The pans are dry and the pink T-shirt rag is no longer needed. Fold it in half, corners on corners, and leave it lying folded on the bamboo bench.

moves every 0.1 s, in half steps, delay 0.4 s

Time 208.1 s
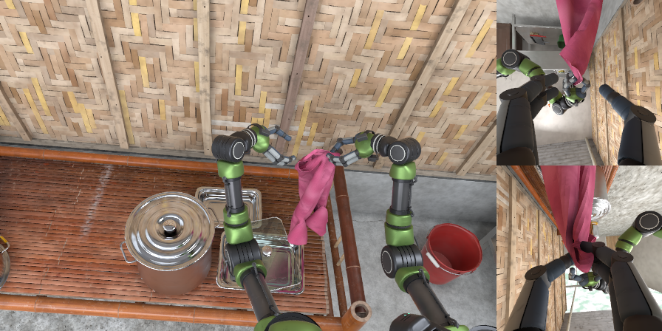C553 R595779470418557501498500400000t500495642i512508645m488506644e648809392 L559771467588543518491478597059t500538646i512462647m488462647e525817390

L552526482537488484500
L558528488525492488500i500499500m500499500
L553528500
L546526508505498497500
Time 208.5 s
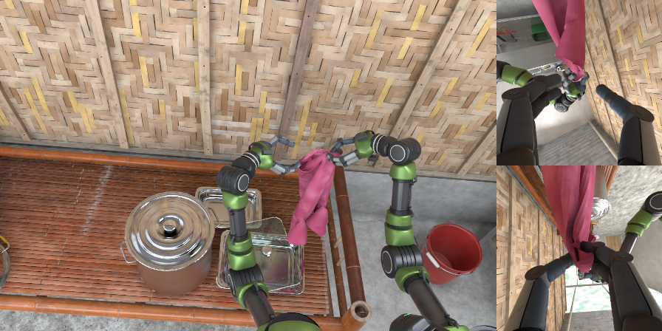C553 R595779470418557501498500400000t500495642i512508645m488506644e648808392 L564774463589524538477453585054t500536645i512465647m488465647e531835378

L538524518
L535524521
L533524522
L532522523
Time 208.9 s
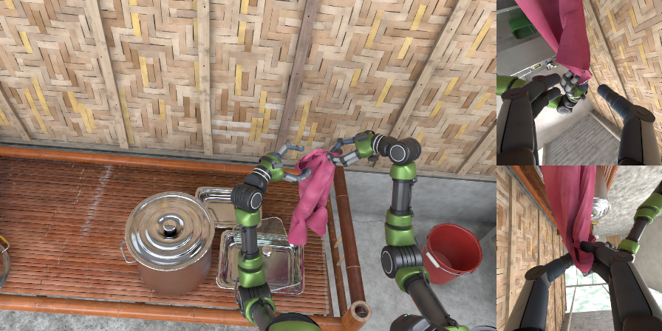C553 R595779470418557501498500400000t500495642i512508645m488506644e648808392 L572778463589518542473447580055t500537645i512464647m488464647e537843371

L532522523
L528518521
L520512514
hold
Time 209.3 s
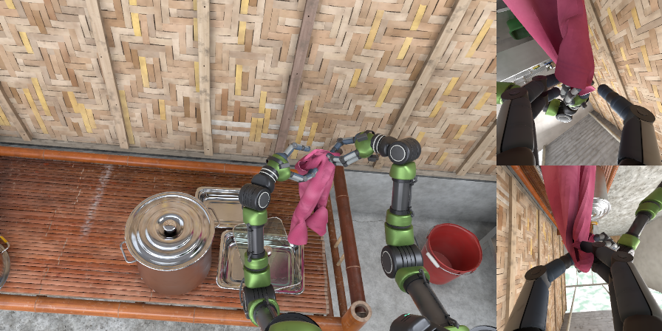C553 R595779470418557501498500400000t500495642i512508645m488506644e648808392 L578782467589518542473447580055t500537645i512464647m488464647e541844370

hold
hold
hold
hold
